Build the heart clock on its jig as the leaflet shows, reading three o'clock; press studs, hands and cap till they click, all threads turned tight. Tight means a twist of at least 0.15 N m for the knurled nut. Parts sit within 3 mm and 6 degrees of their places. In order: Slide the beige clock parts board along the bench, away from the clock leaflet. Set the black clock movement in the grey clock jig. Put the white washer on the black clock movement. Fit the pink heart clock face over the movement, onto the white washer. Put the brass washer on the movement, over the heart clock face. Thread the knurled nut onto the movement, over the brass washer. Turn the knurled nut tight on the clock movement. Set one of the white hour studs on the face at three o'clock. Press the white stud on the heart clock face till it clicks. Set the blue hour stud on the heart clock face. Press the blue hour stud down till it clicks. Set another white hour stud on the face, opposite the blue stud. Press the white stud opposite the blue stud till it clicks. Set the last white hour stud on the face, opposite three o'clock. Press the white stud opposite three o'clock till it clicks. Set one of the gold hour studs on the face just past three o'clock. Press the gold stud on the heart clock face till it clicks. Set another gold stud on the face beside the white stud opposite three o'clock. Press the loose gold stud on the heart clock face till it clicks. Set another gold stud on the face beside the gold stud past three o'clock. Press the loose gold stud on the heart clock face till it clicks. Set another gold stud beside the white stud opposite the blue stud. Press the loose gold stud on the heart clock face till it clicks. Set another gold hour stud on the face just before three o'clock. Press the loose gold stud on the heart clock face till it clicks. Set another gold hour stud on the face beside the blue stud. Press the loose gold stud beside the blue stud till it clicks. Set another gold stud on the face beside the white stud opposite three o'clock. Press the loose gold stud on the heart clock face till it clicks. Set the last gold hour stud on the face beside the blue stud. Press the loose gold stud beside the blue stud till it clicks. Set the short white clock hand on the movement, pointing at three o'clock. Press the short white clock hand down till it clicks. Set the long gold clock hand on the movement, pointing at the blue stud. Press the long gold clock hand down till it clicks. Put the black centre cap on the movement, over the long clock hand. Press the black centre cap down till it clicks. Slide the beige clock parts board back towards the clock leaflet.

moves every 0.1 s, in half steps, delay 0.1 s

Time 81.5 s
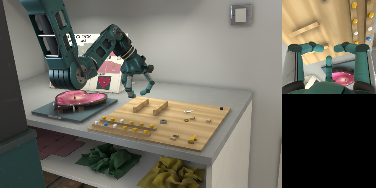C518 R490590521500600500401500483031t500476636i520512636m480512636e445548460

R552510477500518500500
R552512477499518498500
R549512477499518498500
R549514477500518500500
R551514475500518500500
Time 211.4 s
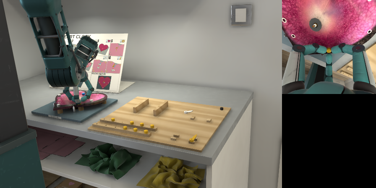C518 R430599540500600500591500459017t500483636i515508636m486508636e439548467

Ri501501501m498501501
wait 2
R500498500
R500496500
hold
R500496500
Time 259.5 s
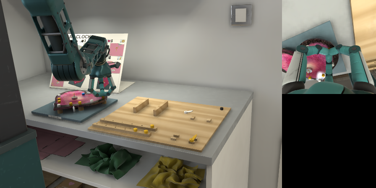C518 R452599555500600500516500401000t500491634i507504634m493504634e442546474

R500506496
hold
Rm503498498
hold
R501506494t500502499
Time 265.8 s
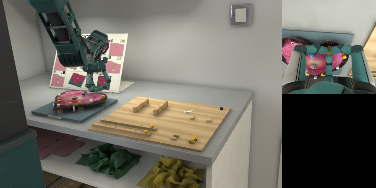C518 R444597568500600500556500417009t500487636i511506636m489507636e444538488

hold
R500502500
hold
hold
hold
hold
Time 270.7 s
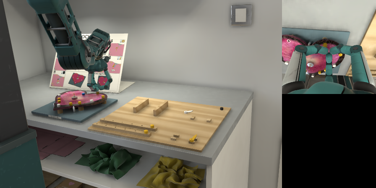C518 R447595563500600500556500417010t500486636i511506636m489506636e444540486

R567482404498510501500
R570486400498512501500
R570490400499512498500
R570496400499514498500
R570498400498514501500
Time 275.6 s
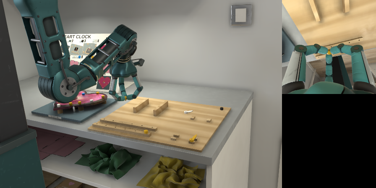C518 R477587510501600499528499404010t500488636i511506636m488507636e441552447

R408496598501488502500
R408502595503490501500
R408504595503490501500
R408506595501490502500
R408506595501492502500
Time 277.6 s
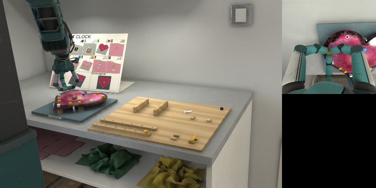C518 R407598581500600500548500413010t500487636i511506636m488507636e426527502

Ri498498498
Ri498498498
Ri498498498m503497498
Ri498498498m502497498
Ri498498498m502497498
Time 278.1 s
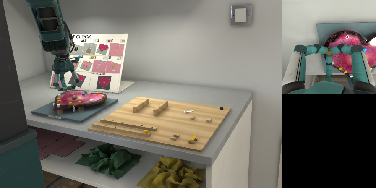C518 R407598581500600500548500412010t500487636i511506636m488507636e426527502

Ri498498499m502498498
Ri498498499m502498498
Ri498498499m502498498
Ri498498498m502497498
R501502502i498498498m502497498
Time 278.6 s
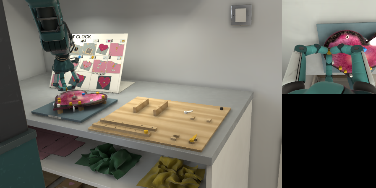C518 R407598581500600500548500412010t500487636i511507636m488507636e426527502

R501504502i498498498m502497498
R501508502i498498499m502497498
R502514499i498498499m502497498
R502510499i498498499m502497499
Rt500502499i498498499m502498499
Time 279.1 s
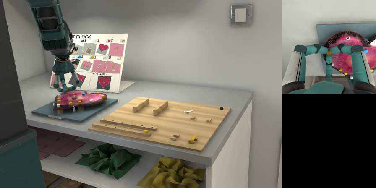C518 R407600581500600500548500412010t500487636i511507636m488507636e426526503

R500500500i498497498m502498498
Ri498497498m502497498
Rt500501499i498498498m502498498
R500502500t500501500i499499500m501499500
Rt500499500i501500500m499500500
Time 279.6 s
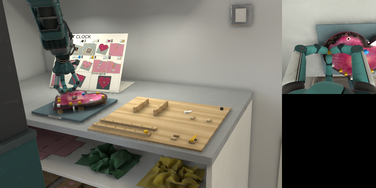C518 R407600581500600500548500412010t500488636i511506636m488507636e426526503

Rt500498500i501501500m499501500
Rt500498500i502501500m498501500
R500498500t500497500i503501500m498501500
R500494500t500496500i504502500m496502500
R500486500t500496500m497501500
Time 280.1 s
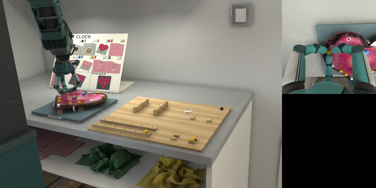C518 R407600582500600500548500412014t500485636i513508636m486508636e426526503

R500480500
R502486499
hold
hold
hold
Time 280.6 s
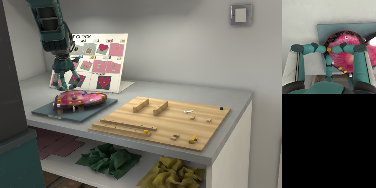C518 R407597582500600500548500413021t500481636i516509636m484509636e426527502

R499500498t500506500i496498500m504498500
R498502497
Ri496498500m504498500
R500502500t500504500i496498500m504498500
Rt500504500i496498500m504498500
R500504500t500504500i496498500m504498500
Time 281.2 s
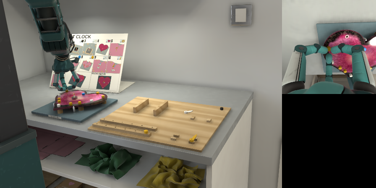C518 R407597581500600500548500413011t500487636i512507636m488507636e426528501

R500510500t500504500i496498500m504498500
R501518497497500499500t500505500i496498500m504498500
R501526494i500500501m502499500
R502536492494500499500t500501499i496497497m504497497
R502538492
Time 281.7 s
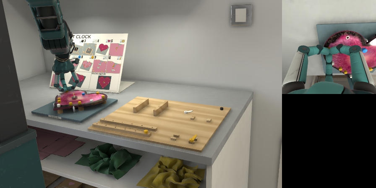C518 R407598581500600500548500412001t500493636i509505636m491505636e426526503

R502534492
R501520494497500499500
R501506494
R501504497
R501506497500500500500t500501500
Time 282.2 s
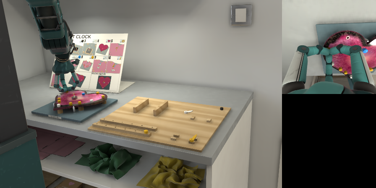C518 R407599581500600499548500412000t500493634i508505635m492505635e426526503

hold
hold
R503492498
R506476491t500498500i500500499m501500499
R526468470t500493501i505503500m495503500
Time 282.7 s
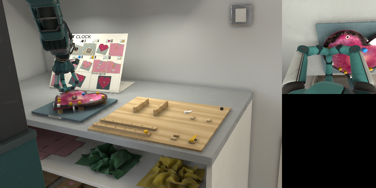C518 R407598581500600499548500412000t500493635i508504635m492505636e426527502

R550470440t500489502i508505501m492505501
R569474417
R580478405i505503501m495503501
R584484400499502498500t500498500
R584488400
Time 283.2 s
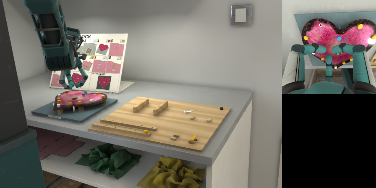C518 R421591564500600500548500412019t500482637i515509636m485509636e434542483

R584488400497502499500
R586490399
R586490399497502499500
R586492399
R584494400500502500500
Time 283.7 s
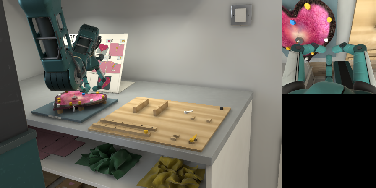C518 R444587537500600500546500411021t500481636i516509636m484509636e440550460

R584498400500504500500
R586500399497504499500
R586502399497504499500
R586506399499504498500
R587512401499504498500
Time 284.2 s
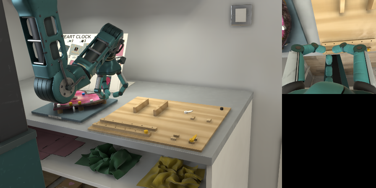C518 R465586512499600500544501410021t500481636i516509636m484509636e438552444

R585520402497504499500
R583530403497506499500
R578544409
R571558418499504498500
R548560444
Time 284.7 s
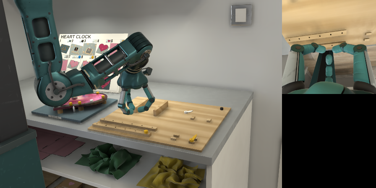C518 R490593483499600501539501408021t500481636i516509636m484509636e438552442

R524554474
R508540490
R503524498
R500514500
hold
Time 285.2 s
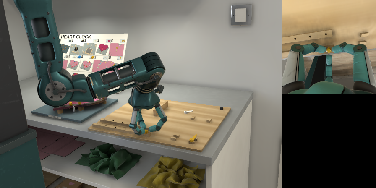C518 R496605475500600500538500408021t500481636i516509636m484509636e439552443

R500502500
hold
hold
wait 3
R500502500t500506500i496498500m504498500
hold
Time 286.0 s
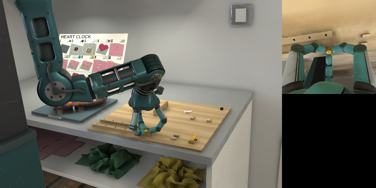C518 R496606475500600500538500408021t500481636i516509636m484509636e439552443

R500502500i496498500m504497500
Rt500504500i496498500m504497500
Rt500502500i496498500m504497500
Rt500499500i499500500m501500500
Rt500501498i497498497m503498497
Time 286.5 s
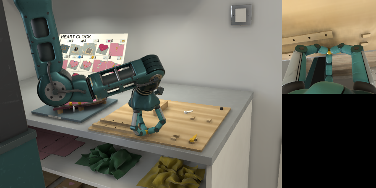C518 R496606475500600500538500408010t500487637i512507637m488507637e439552443

Rt500502498
R500500500
R500490500
R498478501
R494462509t500501499i499499499
R484446524
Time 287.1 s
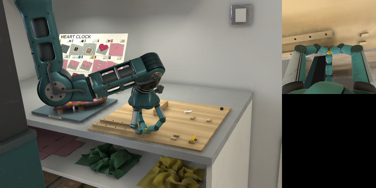C518 R496604475500600500538500408010t500487636i511506636m488507636e439552443

R463440551498498501500
R445444579498496501500m502499499
R434456595500494500500
R430470603i497498498m502498498
R428480604501496502500t500502499m503498498
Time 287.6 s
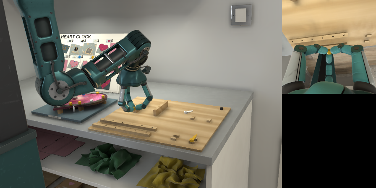C518 R485590491500600499541499409010t500487636i512507636m488507636e438552443

R428488604503496501500
R427494607503496501500
R428498608501496502500
R427502609501496502500
R427504607503496501500
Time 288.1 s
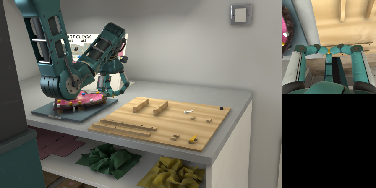C518 R465586520500600499544499410009t500488636i511506636m489506636e442552451

R427506607
R428508608503498501500
R428510608
R429512605503498501500
R428514608
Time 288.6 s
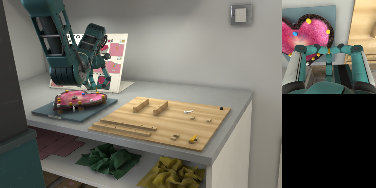C518 R445588549500600499546499411009t500488636i511506636m489506636e442547471

R430514607502498499500
R431516602
R436520594503498501500
R455522571
R475522544
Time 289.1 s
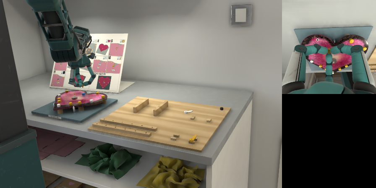C518 R425593577500600499548499412009t500488636i511506636m489506636e435533496

R491520520
R500514504
R502508499
R502506499500500500500
hold
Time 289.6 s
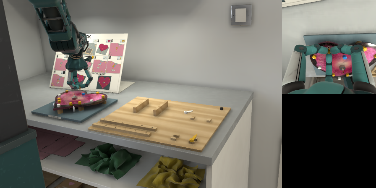C518 R422597582500600500548500412009t500488636i511506636m489506636e433528502

hold
hold
hold
hold
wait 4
R500500500507500503500
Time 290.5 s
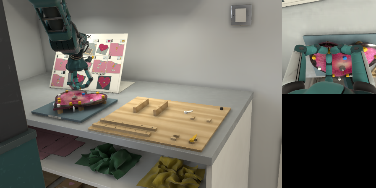C518 R422597582500600500548500412009t500488636i511506636m489506636e433528502

R500500500511500507500
R502500499518500510500
R502500499522500512500
R499502498523500514500
R499500498525500513500
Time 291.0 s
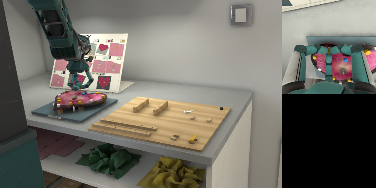C518 R422598583493599512548514413009t500488636i511506636m489506636e435534495

R502502499525500513500
R500502500519500512500
R500500500514500508500
R500500500510500505500
hold
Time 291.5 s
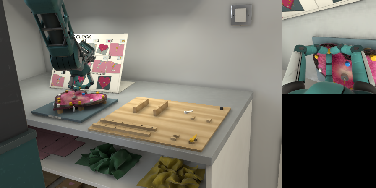C518 R421597583483593531545536418009t500488636i511506636m489506636e438541485

hold
hold
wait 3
R500502500
R499504498
R499506498
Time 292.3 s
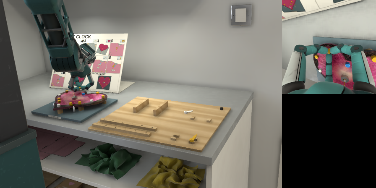C518 R421598583482593533545538419009t500488636i511506636m489506636e438541485

R500508500
R500508500
R500506500
Ri499499500m501499500
hold
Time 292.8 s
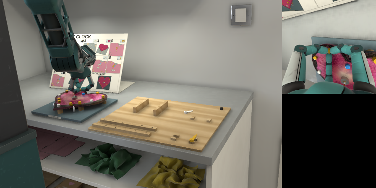C518 R421600583482593533545538419009t500488636i511506636m489506636e438541485

hold
R500502500
hold
hold
R500500500t500501499
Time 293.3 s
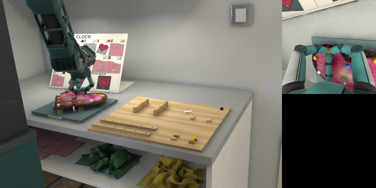C518 R421600583482593533545538419009t500488636i511506636m489506636e438541485

Rt500501500i499500500m501500500
R500498500t500499500i501501500m499501500
Rt500498500i502501500m498501500
R500496500t500497500i503502500m497502500
R500496500497500499500t500495500i504502500m496502500
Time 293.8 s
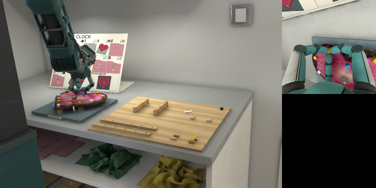C518 R421599583482593533545538419011t500486636i512507636m488507636e438541485

R498496501489500493500t500495500i504502500m496502500
R498494501478500488500m497502500
R499490503472500485500
R501490502471500483500
R499494503472500485500
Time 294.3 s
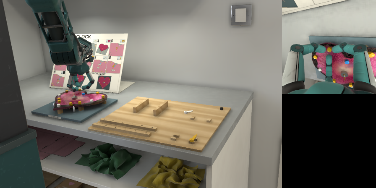C518 R421598583490598517547519414021t500481636i516509636m484509636e436537491

R499496503475500487500
R500496500484500489500
R500498500491500494500
R500500500496500498500
hold
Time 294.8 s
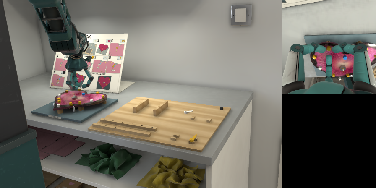C518 R422597583500600500548500412021t500481636i516509636m484509636e433528502

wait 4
Rt500505500i496498500m504498500
R500502500
Rt500505500i496498500m504498500
R500502500t500504500i496498500m504498500
R500502500t500504500i496498500m504498500
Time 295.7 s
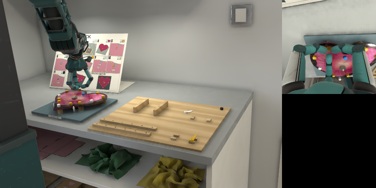C518 R422597583500600500548500412013t500486636i513508636m487508636e433527502

R500504500t500504500i496498500m504498500
R501510497t500504500i496498500m504498500
R501518497497500499500t500504500i496498500m504498500
R501526494496500500500t500504501i500500501m500500501
R502536492496500500500t500504501
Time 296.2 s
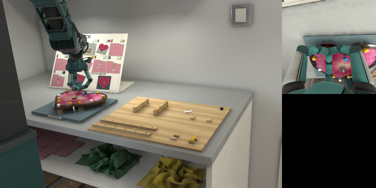C518 R422598583500600500548500412002t500492636i509505636m491505636e433526503

R502538492t500501499i496497497m505497497
R502536492494500499500
R500522493m505497498
R500508496497500499500
R501504497500500500500
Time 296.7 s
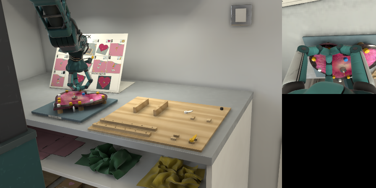C518 R422599583500600499548499412002t500493634i509505634m491505635e433525505

hold
hold
R500498500
R501492502500500500500t500498501i500500499m500500499
Rt500492501i505503500m495503500
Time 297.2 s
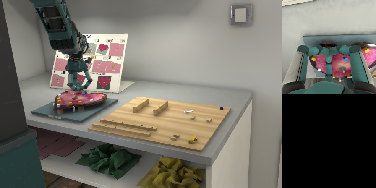C518 R422599582500600499548499412000t500493634i508504635m493504635e433527503

Rt500489502i508505501m492505501
R499504498
R500508500t500495501m495503501
R500510500i502501501
R500508500
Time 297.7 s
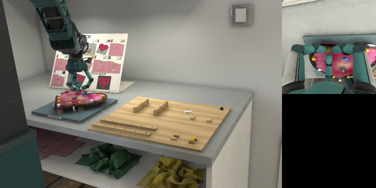C518 R422599583500600500548500412018t500482636i515508636m485508636e433527503

hold
hold
R500500500
hold
hold
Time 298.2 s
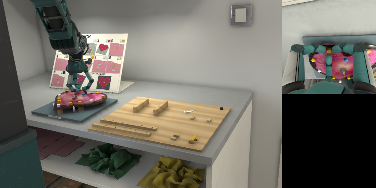C518 R422600583500600500548500412020t500481637i516509637m484509636e433527503

Rt500503500i497499500m502499500
Rt500506500i496497500m504498500
Rm504498500
Rt500505500i496498500m504497500
Rt500500499i498499499m501499499
R500500500t500502497i495497496m504498496
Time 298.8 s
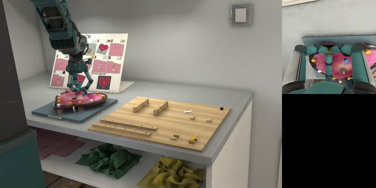C518 R422600583500600500548500412010t500487637i512507637m488507637e433526503

Rt500505495i492496493m507496494
Rt500504497i494496495m505497496
Rt500502499i496498497m503498498
hold
Rt500503499i495497497m504497498
R498500501i495497496m504497497
R496500500
R493500500
Rt500503498
hold
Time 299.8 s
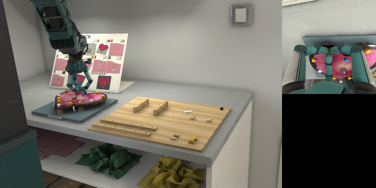C518 R421600583500600500548500412008t500488635i511506636m489506635e433526503

Rt500504498i493496495m506496496
Rt500503498i494497496m505497496
hold
R498500501t500502499i496497497m504498497
Rt500501500i498499499m501499499
R498498501t500499500i501500500m499500500
Rt500498500i501501500m499501500
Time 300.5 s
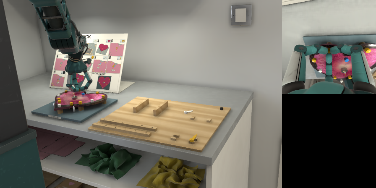C518 R421600583500600500548500412008t500488635i511506636m489506635e433526504

R500498500t500497500i502501500m498501500
R500496500t500497500i503501500m497502500
R502496499t500496500i504502500m497502500
R502492499m497502501
R502488499t500498501
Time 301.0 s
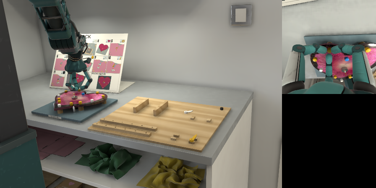C518 R420599583500600500548500412015t500484635i514508636m487508635e433527503

R500490500t500499501
Rm499501501
hold
hold
R510486494t500498500i502501500m498501500
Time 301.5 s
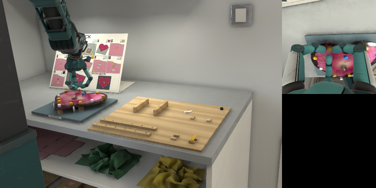C518 R421597583500600500548500412020t500481636i516509636m484509636e433527503

R527472486500502500500
R558470468500506500500m498501500
R589474449500510500500
R607478438500512500500
R613484436498514501500
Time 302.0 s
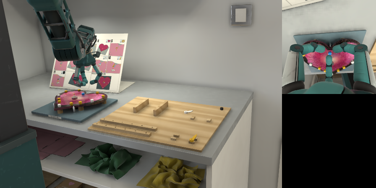C518 R435591575500600500543500410024t500480637i517510636m482510636e438535494

R615490435498514501500
R615492435499514498500
R615496435499516498500
R613498436497516499500
R615502435497516499500
